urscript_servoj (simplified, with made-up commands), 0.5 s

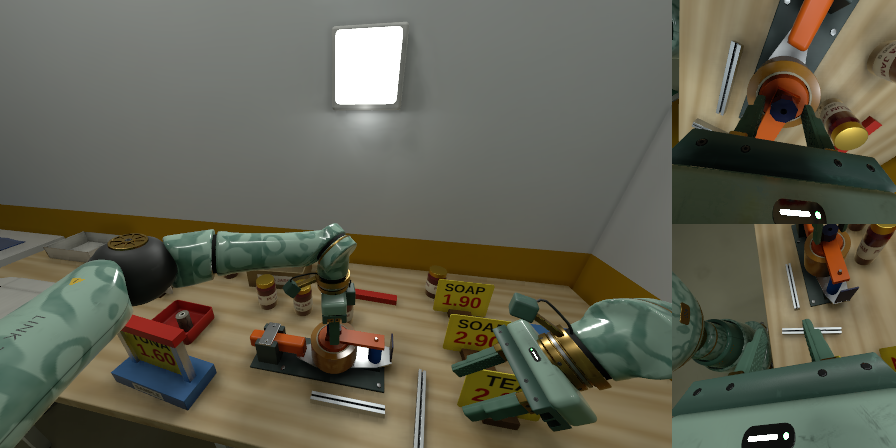R joints 114 63 -113 122 -70 49 -63, 419 -138 989, 1 71 -71, 100 0 1, 50. L joints 101 20 -99 81 -116 97 134, 550 88 923, 0 -1 -100, 97 23 0, 50. Torso joints 288. Base. Camera 177 16 1357, 89 16 -42, 18 -98 0
right: servoj([1.9898, 1.1001, -1.9784, 2.1319, -1.2184, 0.8591, -1.0972])
right: rq_move(140)
left: servoj([1.7646, 0.3550, -1.7325, 1.4085, -2.0317, 1.6983, 2.3329])
left: rq_move(138)
set_torso([0.288])
set_base([0.000, 0.000, 0.0000])

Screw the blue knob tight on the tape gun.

left: servoj([1.7650, 0.3532, -1.7332, 1.4046, -2.0292, 1.6983, 2.3247])
left: rq_move(255)
set_base([0.000, 0.000, 0.0002])
